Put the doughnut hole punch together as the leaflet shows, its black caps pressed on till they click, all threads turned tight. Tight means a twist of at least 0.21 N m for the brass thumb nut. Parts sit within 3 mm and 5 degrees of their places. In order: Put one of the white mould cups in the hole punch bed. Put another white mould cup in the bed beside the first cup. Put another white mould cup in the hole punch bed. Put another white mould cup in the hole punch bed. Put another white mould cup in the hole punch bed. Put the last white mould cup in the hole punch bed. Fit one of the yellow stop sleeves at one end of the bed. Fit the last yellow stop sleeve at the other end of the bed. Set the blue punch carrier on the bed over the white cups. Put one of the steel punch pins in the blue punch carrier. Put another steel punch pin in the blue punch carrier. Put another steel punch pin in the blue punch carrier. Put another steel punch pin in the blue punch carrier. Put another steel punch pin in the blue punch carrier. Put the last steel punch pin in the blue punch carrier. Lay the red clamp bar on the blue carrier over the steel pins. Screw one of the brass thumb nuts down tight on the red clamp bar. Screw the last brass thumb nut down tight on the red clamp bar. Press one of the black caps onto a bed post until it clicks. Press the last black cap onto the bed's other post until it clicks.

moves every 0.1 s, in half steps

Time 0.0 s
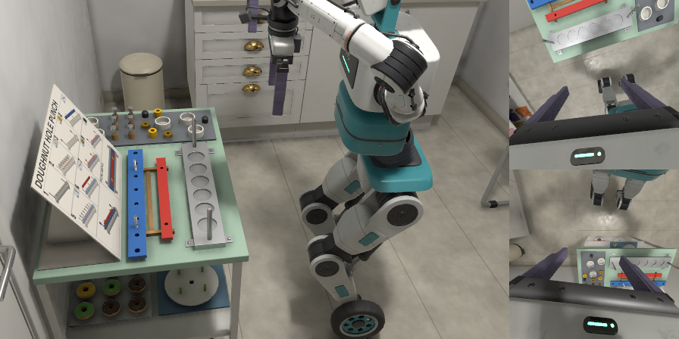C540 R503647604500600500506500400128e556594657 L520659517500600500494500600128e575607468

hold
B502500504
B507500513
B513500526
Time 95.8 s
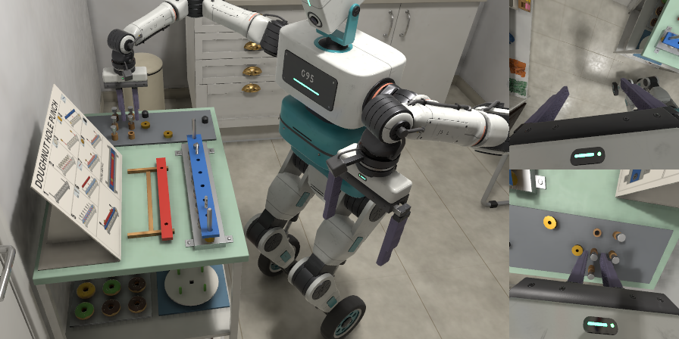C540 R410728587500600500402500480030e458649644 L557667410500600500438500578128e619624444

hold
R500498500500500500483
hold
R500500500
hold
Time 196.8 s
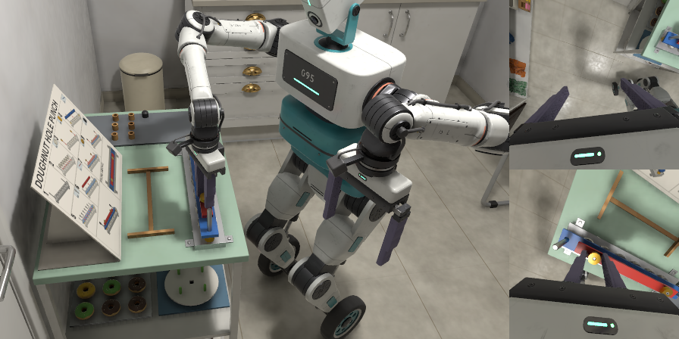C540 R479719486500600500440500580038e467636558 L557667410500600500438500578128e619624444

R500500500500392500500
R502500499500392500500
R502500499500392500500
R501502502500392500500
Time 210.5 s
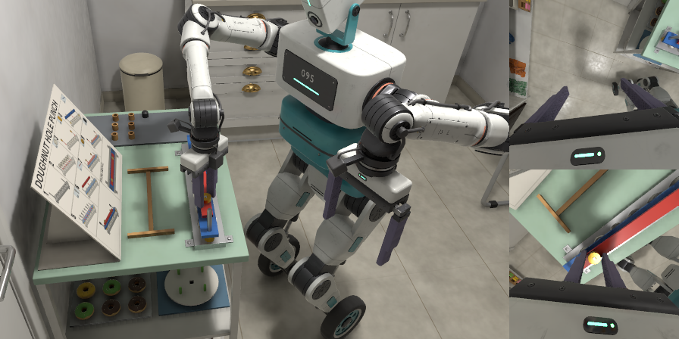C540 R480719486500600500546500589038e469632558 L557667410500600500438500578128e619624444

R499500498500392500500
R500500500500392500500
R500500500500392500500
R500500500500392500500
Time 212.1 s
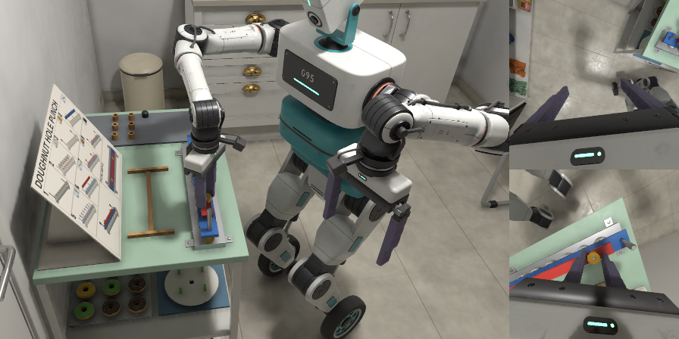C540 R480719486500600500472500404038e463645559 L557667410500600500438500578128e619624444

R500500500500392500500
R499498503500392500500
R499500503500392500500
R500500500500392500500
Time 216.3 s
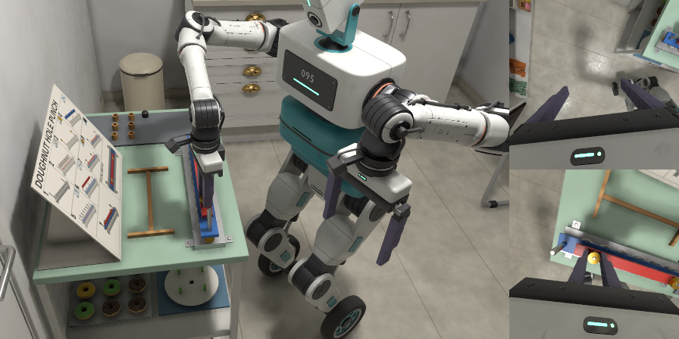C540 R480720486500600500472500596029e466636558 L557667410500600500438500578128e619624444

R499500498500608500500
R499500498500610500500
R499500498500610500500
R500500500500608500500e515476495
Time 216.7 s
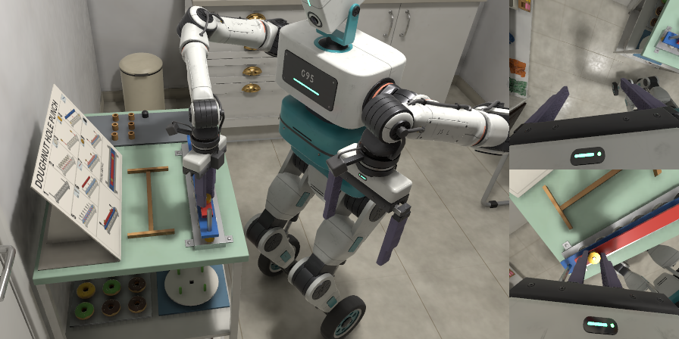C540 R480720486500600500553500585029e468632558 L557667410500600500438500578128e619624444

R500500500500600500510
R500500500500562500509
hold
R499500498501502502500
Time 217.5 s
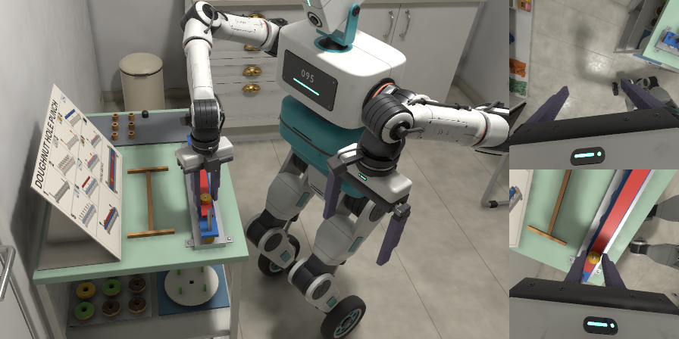C540 R480720486500600500587500550038e471629557 L557667410500600500438500578128e619624444

R498500501500492500500
R499500503500454500500
R500500500500412500500
R500500500500394500500
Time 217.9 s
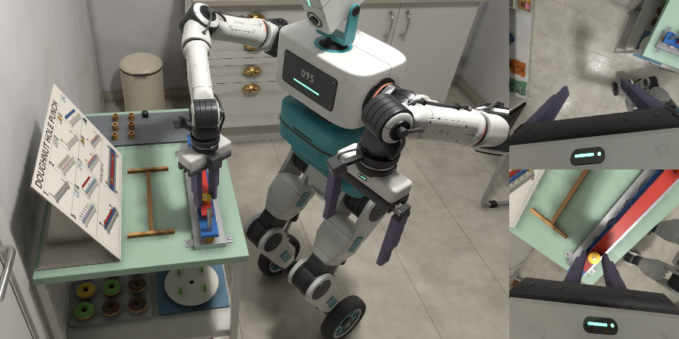C540 R480720486500600500564500577038e469631557 L557667410500600500438500578128e619624444

R500500500500392500500
R499502498500392500500
R499500498500392500500
R500500500500392500500
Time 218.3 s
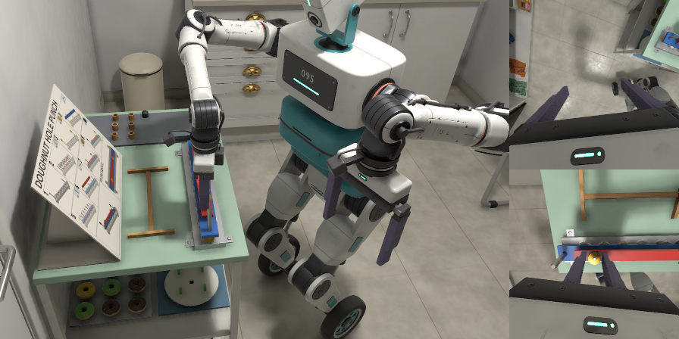C540 R480720486500600500486500599038e467635558 L557667410500600500438500578128e619624444

R500500500500392500500
R502500499500392500500
R501500497500392500500
R502502499500392500500e497508499
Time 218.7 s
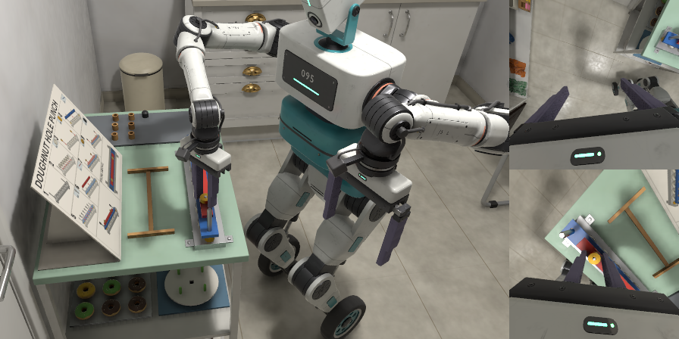C540 R480720486500600500417500556038e465639558 L557667410500600500438500578128e619624444

R500500500500392500500
R500500500500392500500
R500500500500392500500
R500500500500392500500
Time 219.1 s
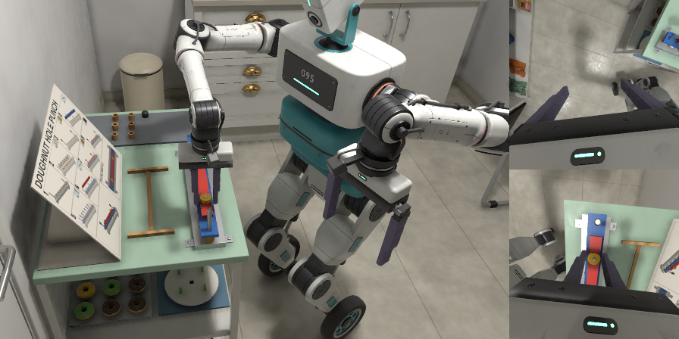C540 R480720486500600500403500476038e464642559 L557667410500600500438500578128e619624444

R501500502500392500500
R501500502500392500500
R501500502502392499500
R502500499500392500500
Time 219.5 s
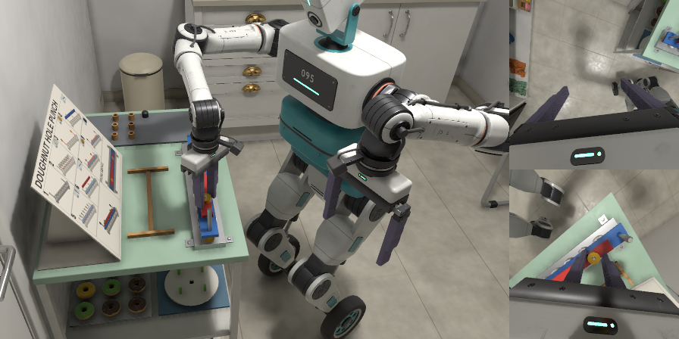C540 R480720486500600500453500412038e463645559 L557667410500600500438500578128e619624444

R502500499500392500500
R499500503501392502500
R500502500500392500500e500502500
R500500500500392500500
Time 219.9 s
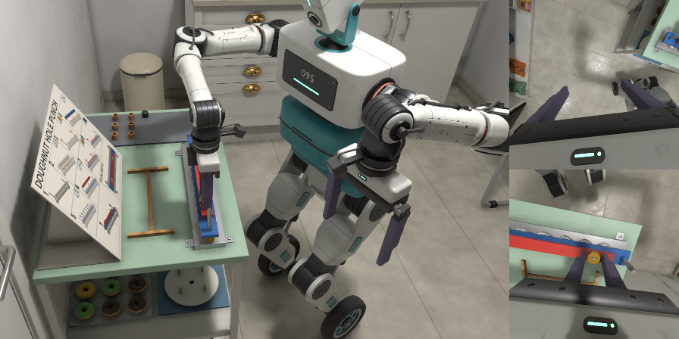C540 R480720486500600500534500406038e462647559 L557667410500600500438500578128e619624444

R500500500500392500500
R501500502502392499500
R498500501501392502500
R498500501500392500500
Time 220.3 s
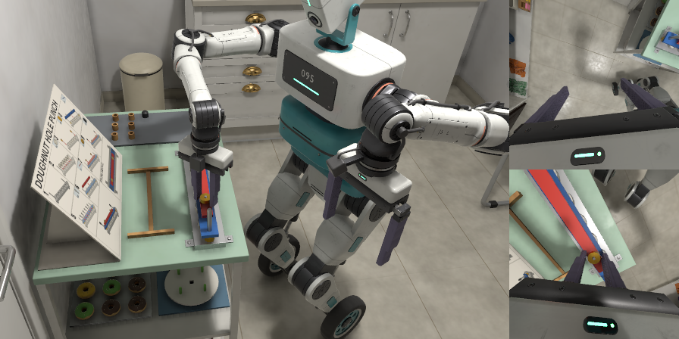C540 R480720486500600500592500462038e462648559 L557667410500600500438500578128e619624444

R500500500500400500500
R500500500500438500500
R500500500500478500500
hold
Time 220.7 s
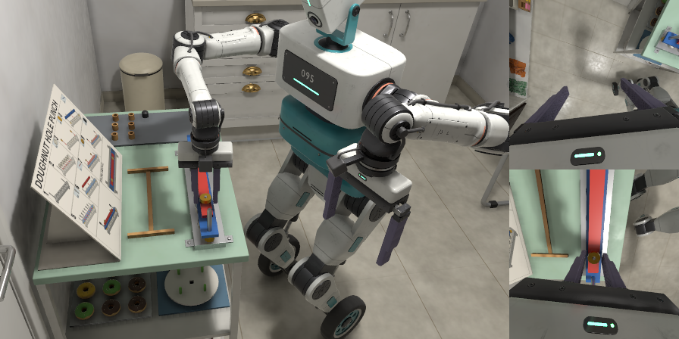C540 R480720486500600500600500510038e462650559 L557667410500600500438500578128e619624444

R500500500500500500480
hold
hold
hold
hold
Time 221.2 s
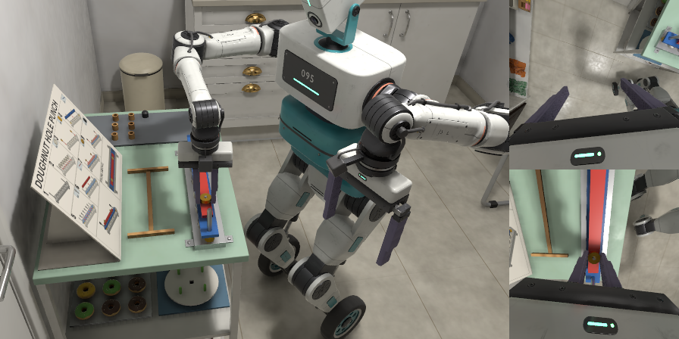C540 R480720486500600500600500510027e462650559 L557667410500600500438500578128e619624444

hold
hold
hold
R500500500500546500500
R500500500500590500500
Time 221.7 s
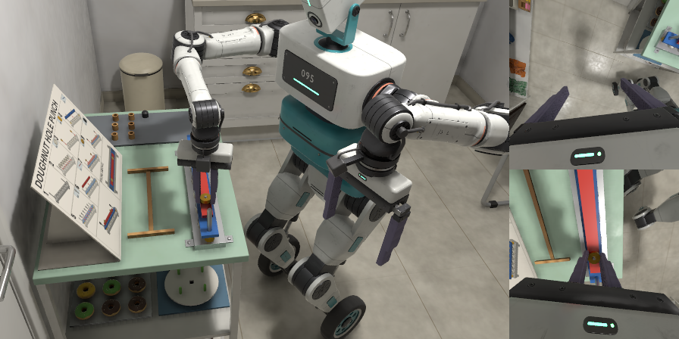C540 R480720486500600500599500485027e462650559 L557667410500600500438500578128e619624444

R500500500500602500500
R500500500500602500500e502488499
R502500499500604500500
R502500499500604500500
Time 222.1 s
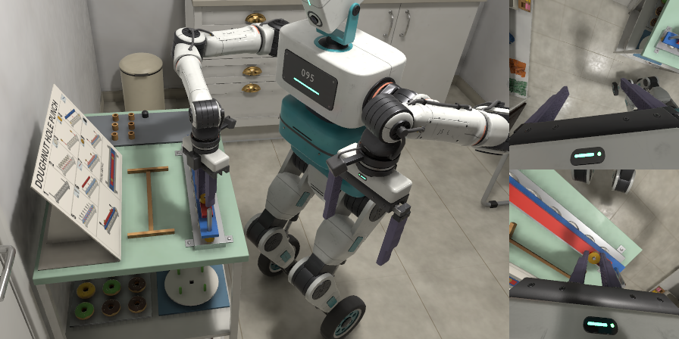C540 R480720486500600500559500419027e462648559 L557667410500600500438500578128e619624444

R502500499500602500500
R502500499500602500500
R502500499500604500500
R501500497500604500500e505486497
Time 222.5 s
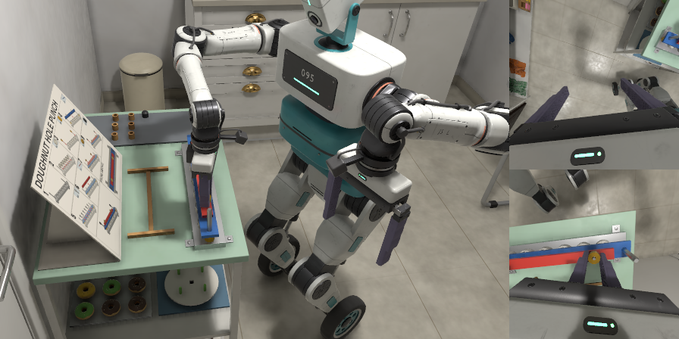C540 R480720486500600500484500401027e463646559 L557667410500600500438500578128e619624444

R501500497500604500500
R501500497500604500500
R501500497500604500500
R501500497500602500500
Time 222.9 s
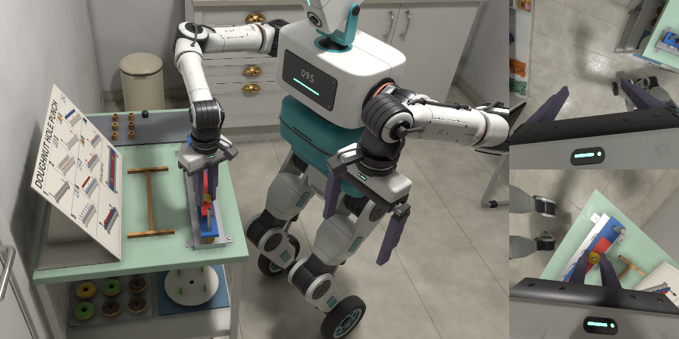C540 R480720486500600500418500443027e463644559 L557667410500600500438500578128e619624444

R501500497500602500500
R501500497500604500500
R501500497500604500500e506482499
R498500496500604500500
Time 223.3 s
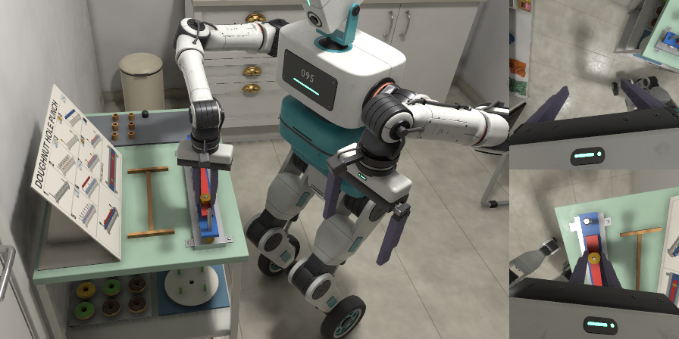C540 R480720486500600500402500519027e464641559 L557667410500600500438500578128e619624444

R498500496500604500500
R498500496498604501500
R499500498498604501500
R499500498498604501500
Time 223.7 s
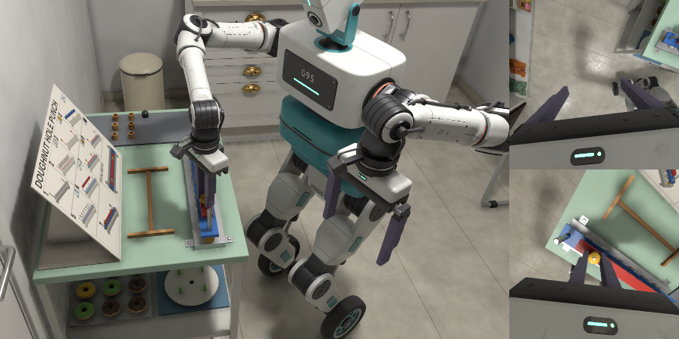C540 R480720486500600500445500584027e465638558 L557667410500600500438500578128e619624444

R499500498498602501500
R499500498500596500500
R499500498500560500500
R499500498500522500500
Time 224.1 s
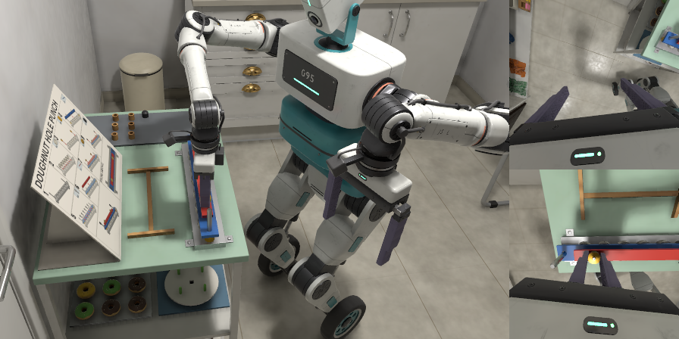C540 R480720486500600500497500600027e466636558 L557667410500600500438500578128e619624444

hold
hold
R499500498500534500500e506488499
R499500498500562500500
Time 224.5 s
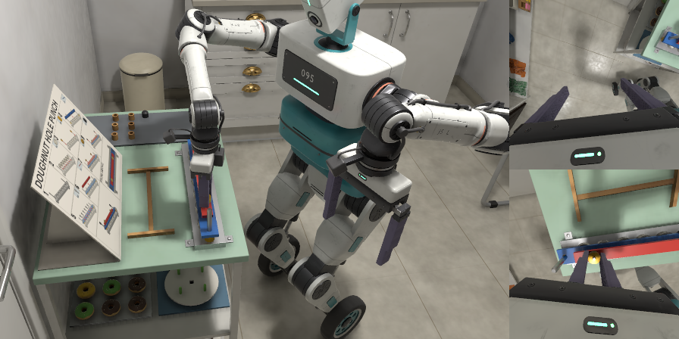C540 R480720486500600500515500599027e467635558 L557667410500600500438500578128e619624444

R499500498500544500500
hold
hold
R499500498500536500500
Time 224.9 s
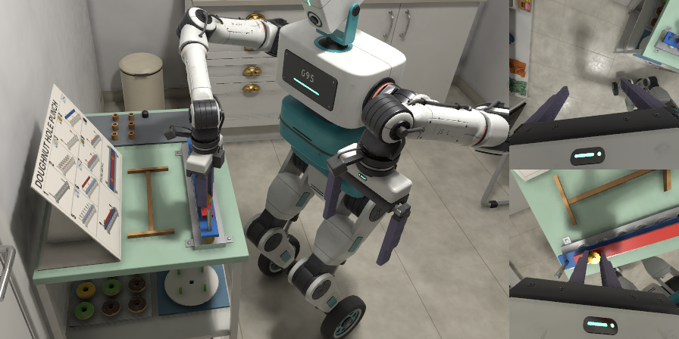C540 R480720486500600500530500595027e468634558 L557667410500600500438500578128e619624444

R499500498498564501500
R499500498498546501500
R499500498500518500500
hold
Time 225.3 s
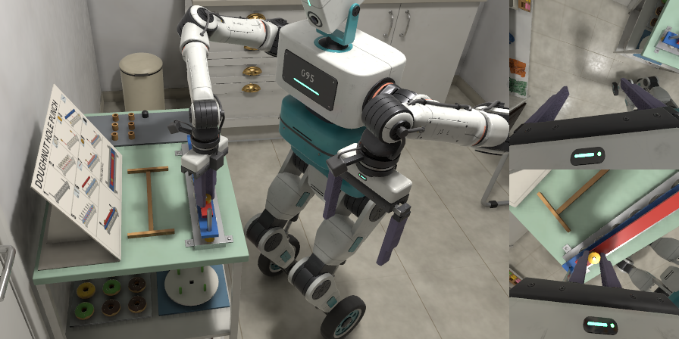C540 R480720486500600500554500584027e468632558 L557667410500600500438500578128e619624444

hold
R499500498500504500515
hold
hold
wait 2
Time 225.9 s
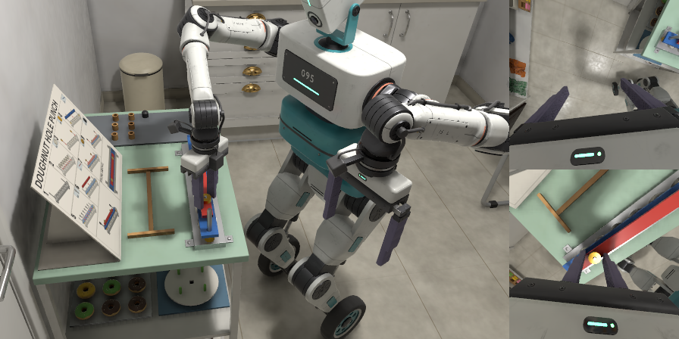C540 R480720486500600500555500584042e469632557 L557667410500600500438500578128e619624444

hold
R500494500
R500484500
R495470509500494500500
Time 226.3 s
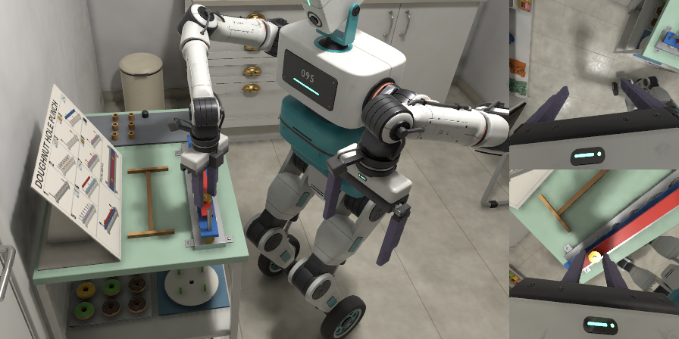C540 R480717486500600500555500584042e469631558 L557667410500600500438500578128e619624444

R488462526500482500500
R477468546500472500492
R469484561500468500500
R464496570500464500500
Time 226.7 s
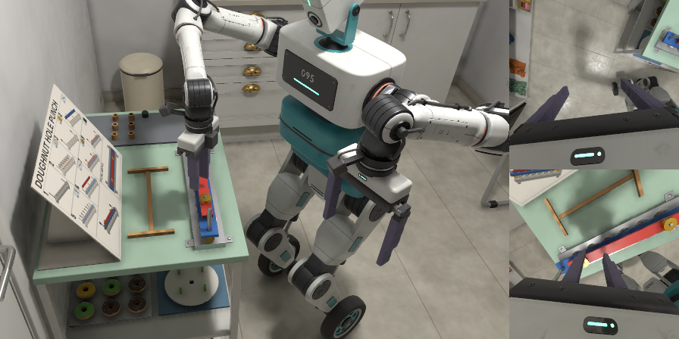C540 R474712497500600499535501594039e463627568 L557667410500600500438500578128e619624444

R463504572500462500500
R463510572502464499500
R463510572503464501500
R463510572503462501500
